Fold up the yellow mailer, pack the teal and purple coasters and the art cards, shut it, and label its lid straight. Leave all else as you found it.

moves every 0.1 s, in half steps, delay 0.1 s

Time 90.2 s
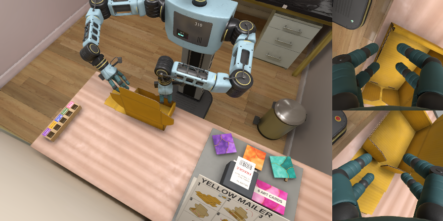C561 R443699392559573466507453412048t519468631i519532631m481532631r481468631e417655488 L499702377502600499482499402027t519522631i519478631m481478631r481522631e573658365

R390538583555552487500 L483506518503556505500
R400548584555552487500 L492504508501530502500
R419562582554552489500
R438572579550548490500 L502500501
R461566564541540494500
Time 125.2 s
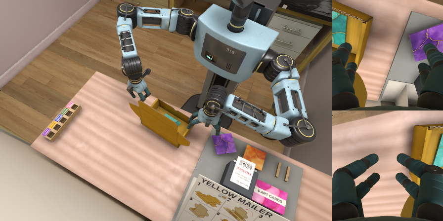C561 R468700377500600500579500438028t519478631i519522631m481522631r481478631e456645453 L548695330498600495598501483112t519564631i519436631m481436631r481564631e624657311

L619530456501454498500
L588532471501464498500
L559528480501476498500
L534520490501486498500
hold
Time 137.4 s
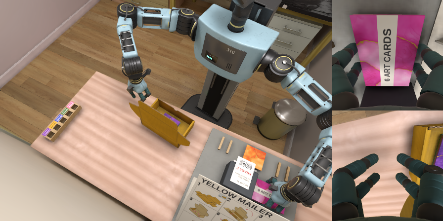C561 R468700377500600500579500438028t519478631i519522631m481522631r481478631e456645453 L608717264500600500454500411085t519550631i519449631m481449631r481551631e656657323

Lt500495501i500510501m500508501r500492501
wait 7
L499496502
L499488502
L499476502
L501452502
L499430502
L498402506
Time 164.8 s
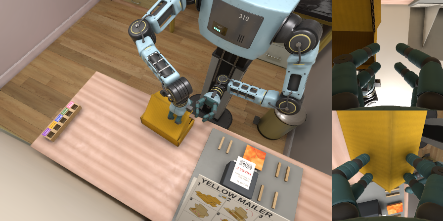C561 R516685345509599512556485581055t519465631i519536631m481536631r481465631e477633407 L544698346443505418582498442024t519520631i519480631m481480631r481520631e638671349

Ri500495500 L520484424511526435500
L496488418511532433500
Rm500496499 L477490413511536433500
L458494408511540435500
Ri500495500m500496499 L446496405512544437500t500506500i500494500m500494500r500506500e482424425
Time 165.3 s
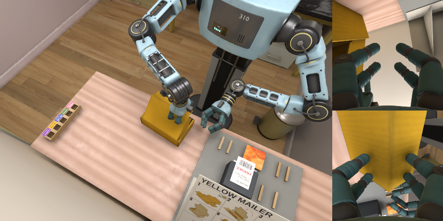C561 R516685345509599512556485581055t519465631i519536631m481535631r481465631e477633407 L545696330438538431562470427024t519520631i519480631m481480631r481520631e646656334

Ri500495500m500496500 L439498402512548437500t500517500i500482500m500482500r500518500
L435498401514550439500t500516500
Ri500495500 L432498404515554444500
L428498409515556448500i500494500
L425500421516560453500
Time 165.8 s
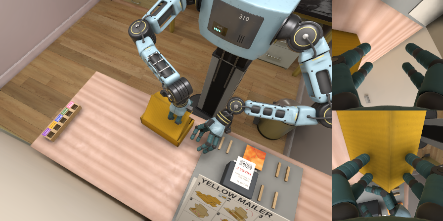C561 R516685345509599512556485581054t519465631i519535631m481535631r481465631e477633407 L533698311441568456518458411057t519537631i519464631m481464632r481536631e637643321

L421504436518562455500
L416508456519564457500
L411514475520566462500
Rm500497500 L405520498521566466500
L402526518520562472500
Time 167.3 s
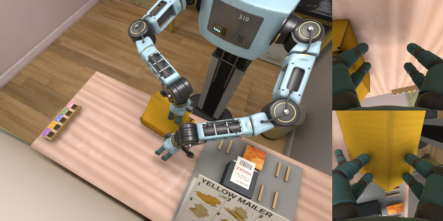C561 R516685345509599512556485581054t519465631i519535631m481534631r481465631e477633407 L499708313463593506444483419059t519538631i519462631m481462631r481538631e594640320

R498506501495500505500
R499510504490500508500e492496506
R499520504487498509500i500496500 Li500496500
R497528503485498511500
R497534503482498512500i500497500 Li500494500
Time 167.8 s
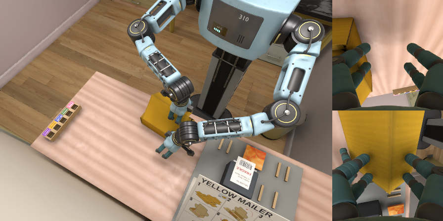C561 R516687345505600508556491582054t519465631i519535631m481534631r481465631e476633408 L500708314463593506444483419056t519538631i519466631m481462631r481538631e594640320

R498538506482500514500m500499500
R500538508478500515500 Li500493500
R503538511475500516500 Li500492500
R503530511478500515500i500496501m500499501 Li500491499
R502524509482500512500
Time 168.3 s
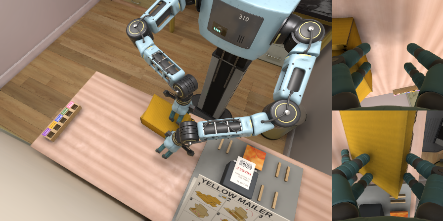C561 R517694346496600494556507583054t519465631i519535631m481535631r481465631e474635411 L500708314463593506444483419056t519538631i519465631m481462631r481538631e594640320

R500516506488500507500 Li500490499
Rm500497500
Li500489500
hold
Li500489500
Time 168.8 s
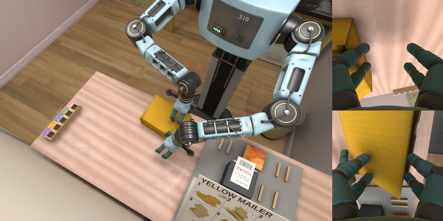C561 R517696347493599488556514582055t519465631i519536632m481536632r481465631e473636413 L500708314463593506444483419057t519538631i519464631m481462631r481538631e594640320

Ri500494499 Li500489500
R496502501497500503500 Li500488500
R498506501495500505500m500496499
R497512503489500510500
R500520508482500512500 Li500488499
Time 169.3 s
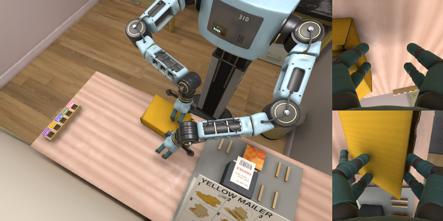C561 R517697347491599487556516582054t519465631i519535631m481535631r481465631e473637413 L499708314463593506444483419058t519538631i519463631m481462631r481538631e594640320

R503526513478500515500i500495500
R506526516482500512500
R508524518490500506500m500498500
R508518517505500497500
R506514516518500488500i500497500
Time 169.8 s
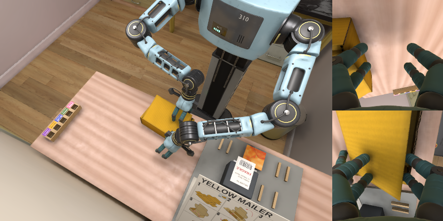C561 R519701349485596478554527580053t519465631i519534631m481534631r481465631e473639415 L500708314463593506444483419061t519538631i519461631m481462631r481538631e594640320

R505512512527500482500m500499501
R506516510532500479500t500502500 L501498504i500492500
R504520507530500479500t500503500i500495499m500495500r500505500 L502492501i500494500
R503522505525500482500t500507500i500491499m500490499r500510500 L501482496i500495500
R503522505t500509499i500488498m500488498r500514499 L502464486i500497500
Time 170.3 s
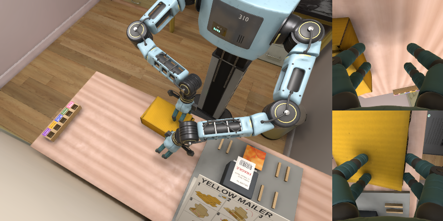C561 R520704351496600494556507582055t519462631i519533631m481534632r481463631e475640413 L499708314463593506444483419065t519538631i519456631m481462631r481538631e594639320

R503524505i500487498m500487498 L508452477498500501500t500494500i500503500m500506500r500494500
Rt500507500i500492499m500492499r500510499 L539448477484496506500t500488500i500511500m500512500r500488500e553470472
R499506502t500504500m500495499 L578452485470492511500t500488500i500512500m500512500r500488500
R498480501t500503500i500497500m500498500r500502500 L608456491461488517500t500488500i500512500m500512500r500488500
R491452502t500505500i500495499m500495499r500503500 L623460497456488520500t500495500i500512500m500506500r500495500
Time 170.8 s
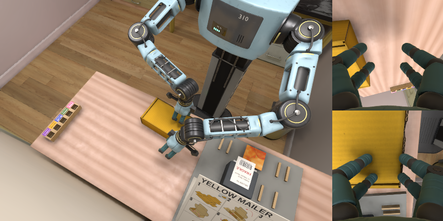C561 R520705352500600499556501583040t519469630i519525630m481525630r481475630e475641413 L506699310460591496447473419046t519526631i519464631m481473632r481527631e607634315

R455440515t500507499i500490498m500490498r500508499 L626460500454488519500t500495500i500512500m500506500r500494500
R414448536t500510498i500487496m500487496r500512497 L628462502454488519500i500512500m500504500r500496500
R379464551498500501500t500503501i500499501m500499501r500501501e435466582 L628466502452486519500t500496499i500504499m500507498r500494498
R365472558t500502502i500501503m500500503r500501502e436464595 L628472502452486519500t500490497i500511496m500516494r500485495
R361474559t500501502i500501503m500501503 L628480502452486519500t500498499i500503499m500504499r500497499
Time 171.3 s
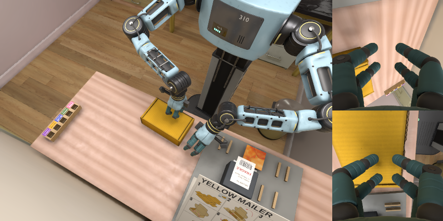C561 R507697356500600499556501583021t519478630i519516629m481516629r481482629e465635424 L531691308450579465460442429024t519518631i519478631m481482631r481519630e635631316

R361476557499500502500t500504500m500498501r500502501 L628486500452484519500t500496499i500509498m500506498r500493498
R366476554499500504500t500505500i500496500m500496500r500504500 L628496500450484518500t500505502i500499502m500492503r500507503
R375478552t500505500i500495500m500495500r500504500 L629504498450484516500r500506502
R398482542t500505500r500504500 L630512501450484516500
R426488532499502502500t500505500i500496500m500495500r500504500 L630520501450484516500
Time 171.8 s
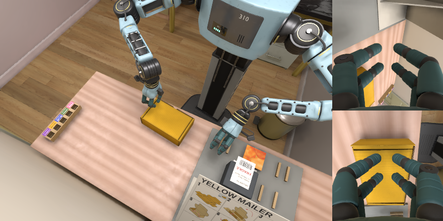C561 R480692367499600497556503583013t519484631i519513631m481513631r481485631e458629443 L556690307447556437475418449020t519518631i519482631m481483631r481517631e656629325

R458492518t500505500i500495500m500495500r500504500 L630524501450484516500m500499500
R479496509t500505500m500495500r500504500 L628528500450484516500
Rt500505500i500495500m500495500r500504500 L620528500455484515500
Rt500505500i500495500m500496500r500504500 L605524502460486512500
Rt500505500m500497500r500504500 L580518502469490508500
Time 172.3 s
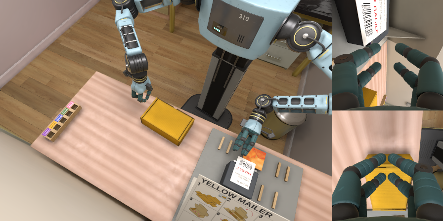C561 R473691370498600497557503582000t519492631i519507631m481506631r481491631e457628446 L581694305450527417489404476021t519519631i519481631m481481631r481519631e663630331

Rr500505500 L555512504478492507500
Rt500504498i500494497m500494497r500505498 L532508504
Rt500505498i500492497m500493497r500506498
hold
hold
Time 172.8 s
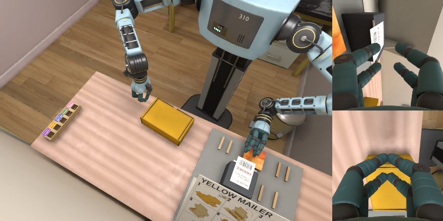C561 R473691370498600497557503582000t519494631i519506632m481505631r481493631e457628446 L590696306453514413494401487021t519519631i519481631m481481631r481519631e663632332

hold
L500506500t500499500i500501500m500501500
Rt500504498i500494497 L499514498t500496498i500506498m500506498r500495498
L498528493t500499500i500501500m500501500r500500501
L494536490r500499500
Rt500503498r500505497 L492538483r500501501
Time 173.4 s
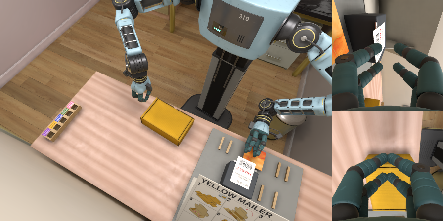C561 R473691370498600497557503582000t519494631i519506632m481505631r481493631e457628446 L590698305453514413493401487017t519517631i519484630m481484630r481517631e661634332

L487532478
Rm500495497 L485522471
Ri500495498m500495498r500504498 L481514468
L485506471
Rt500503499 L489502479e488500491
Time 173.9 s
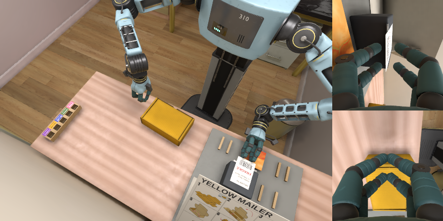C561 R473691370498600497557503582000t519493631i519506631m481505631r481492631e457628446 L587704299453514413494401487019t519518631i519483631m481483631r481518631e658637330

L495500488
hold
hold
Rt500503498 Lt500495500i500505500m500505500r500495500
Ri500496497r500504498
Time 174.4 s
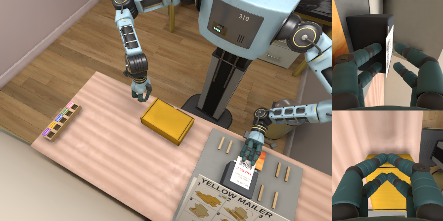C561 R473691370498600497557503582000t519493631i519506631m481505631r481492631e457628446 L586704297453514413493401487019t519518631i519483631m481483631r481518631e657637329

Rm500496498 Lt500495500i500505500m500505500r500495500
Rt500502499i500496498 Lt500497499i500504499m500504499r500496499
Lt500492497i500512495m500512495r500487495
Lt500497499i500504499m500504499r500495499
Lt500494498i500509496m500509496r500491496
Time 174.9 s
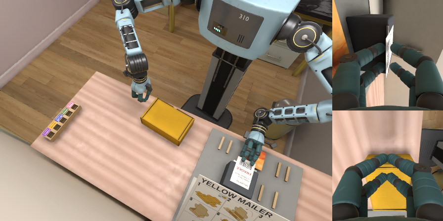C561 R473691370498600497557503582000t519493631i519506631m481505631r481492631e457628446 L586704297453514413493401487000t519509630i519493629m481492629r481508629e657637329

Ri500496498 Lt500499500i500501500m500501500r500498500
Lt500490495i500515492m500516492r500484491
Lt500482489i500527482m500528482r500472481
Rr500503498 Lt500479487i500531477m500531477r500468476
Li500529478m500529478r500469477
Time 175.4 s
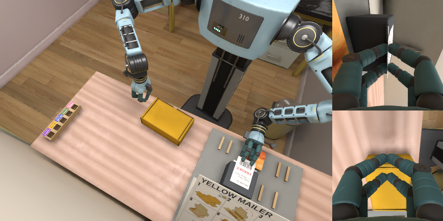C561 R473691370498600497557503582000t519493631i519506630m481505631r481492631e457628446 L586704297453514413493401487000t519506628i519495628m481495628r481506629e657637329

Lt500481488
Rm500497498 L501494502
L501488502i500529479
Ri500497498 L501476504
L501466504
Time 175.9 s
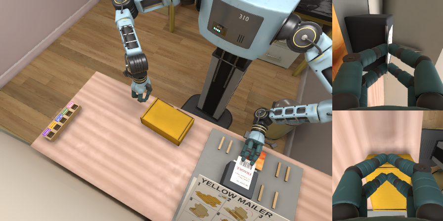C561 R473691370498600497557503582000t519493631i519506630m481505630r481492630e457628446 L586703297453515413493401487000t519506628i519496628m481495628r481505629e658636330

L502456507
L502450507
L503448505
L502448509
L501448529
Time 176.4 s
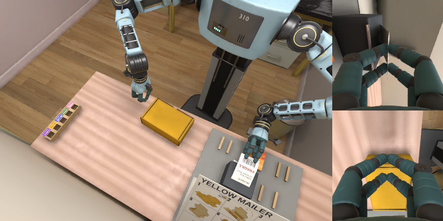C561 R473691370498600497557503582000t519493631i519506630m481505630r481492630e457628446 L586694298454515413493401487000t519506628i519496628m481495628r481505629e662630331

L497448553500502500500
L476458568501502498500
L450472572502504499500
L426484572
L410492568502504499500
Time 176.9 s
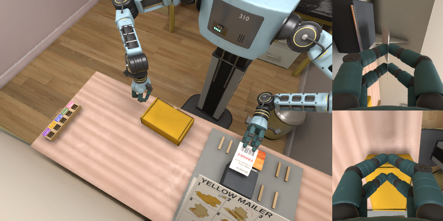C561 R473691370498600497557503582000t519493631i519506630m481505630r481492630e457628446 L580686309453516414492401486000t519506628i519496628m481495628r481505629e662632331

L400496567e422584476
L394498566502504499500e408586478
L392498567e399586484
L390500567502506499500t500482489m500529478e396582494
L390500567e392578503
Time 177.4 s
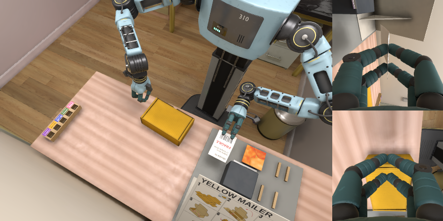C561 R473691370498600497557503582000t519493631i519506630m481505630r481492630e457628446 L560686322451518415491402485000t519506628i519496628m481495628r481505629e644649327

L390502567502506499500
L390500567
L392502567502504499500
L392500567504504499500
L392502567
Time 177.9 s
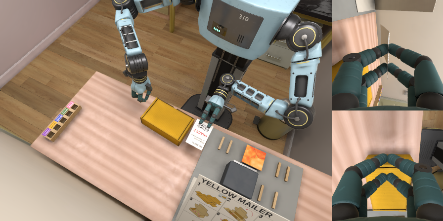C561 R473691370498600497557503582000t519493631i519506630m481505630r481492630e457628446 L537687335449519416490402484000t519506628i519496628m481495628r481505629e622663332

L392500565504504499500e392534542
L392502565502506499500
L392500565502506499500
L395500564502506499500
L404500560
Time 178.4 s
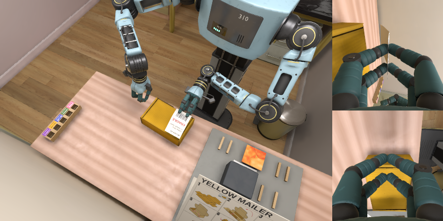C561 R473691370498600497557503582000t519493631i519506630m481505630r481492630e457628446 L515687348447521418488402482000t519506628i519496628m481495628r481505629e601669342

L416500553504504499500
L436500539
L458500526
L478500513
L492500506
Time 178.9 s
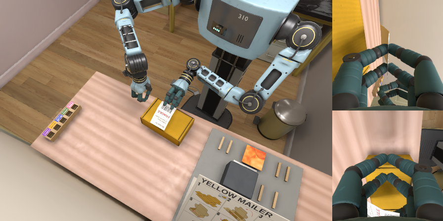C561 R473691370498600497557503582000t519493631i519506630m481505630r481492630e457628446 L503687356447523419487403481000t519506628i519496628m481495628r481505629e590669351

Ri500496499 L499500502500502500500
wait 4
L502500499
hold
hold
R505498495 L504504499
R509500488 L506510502
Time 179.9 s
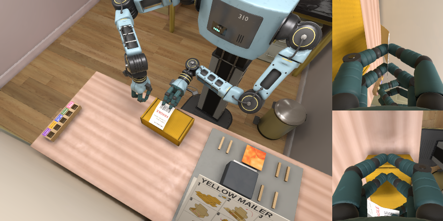C561 R473691370498600497557503582000t519493631i519506631m481505630r481492630e457628446 L502688356446523419487403481000t519506628i519496628m481495628r481505629e590669351

R515500473 L507518504
R523502458 L509524506
R532504442 L512528511t500482490m500530477r500469476
R541508428498498499500 L512530516
R550512420 L514530516
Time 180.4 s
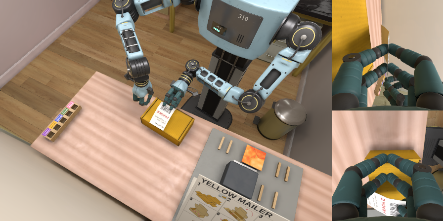C561 R476692363498600498557503582000t519493631i519506631m481505630r481492630e459630437 L503692357446523419487403481000t519506628i519496628m481495628r481505629e590671352

R558518418e533510411 L514528516
R564522421499498502500 L511526513
R567524424 L510524511
R567526441 L506518508
R562530458t500501499 L505512505
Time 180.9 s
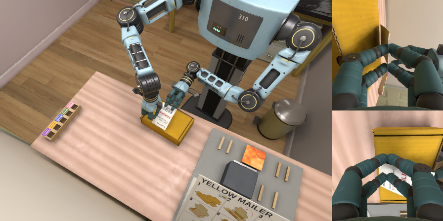C561 R487696347498600498556503583000t519493631i519506631m481505630r481492630e467633420 L505698360446523419487403481000t519506628i519496628m481495628r481505629e591672355

R545532479
R527536492 L503502503
R511536499t500502499
R504536499
R504530501
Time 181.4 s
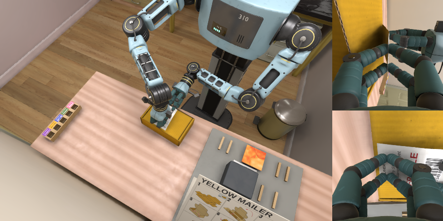C561 R494703343498600497556503583000t519493630i519506630m481505630r481492630e471636416 L505699360446523419487403481000t519506628i519496628m481495628r481505629e591672355

R502524501
hold
Rt500507498i500491496m500491496r500510496 L501498502t500486493i500523485m500524484r500475483
Rt500516492i500477486m500477486r500524487 Lt500495498i500508496m500509496r500491496
Rt500500501i500501501m500501501r500500501 Lt500501500i500499500m500499500r500501500
